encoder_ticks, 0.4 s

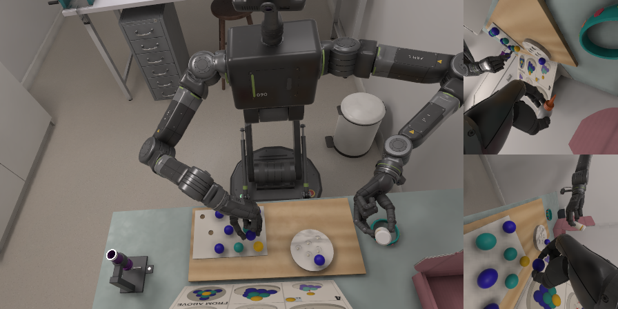R joints 61 35 -41 101 80 -72 -68, 544 -92 90, 57 14 -81, -23 97 0, 14, tips 15 26 124, 15 66 125, 6 45 63, -10 42 57, -22 41 51. L joints 101 71 -109 121 -10 -18 -15, 569 232 162, 99 3 10, -7 90 42, 27, tips 15 -24 124, 23 -66 126, 7 -66 125, -10 -42 59, -21 -41 54. Torso joints 243. Base. Camera 845 -33 930, -56 -12 -82, -2 99 -13
2739,2448,1581,3193,2955,1231,1279,14,15,26,124,15,66,125,6,45,63,-10,42,57,-22,41,51,3202,2854,808,3423,1938,1840,1874,27,15,-24,124,23,-66,126,7,-66,125,-10,-42,59,-21,-41,54,243,0,0,2048

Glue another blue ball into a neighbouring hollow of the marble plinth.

2816,2252,1505,3031,2901,1255,1233,0,16,39,121,17,53,122,6,45,63,-10,42,57,-21,41,51,3202,2855,808,3424,1937,1840,1875,12,16,-30,123,23,-61,125,7,-65,126,-10,-42,59,-21,-40,54,243,0,0,2048
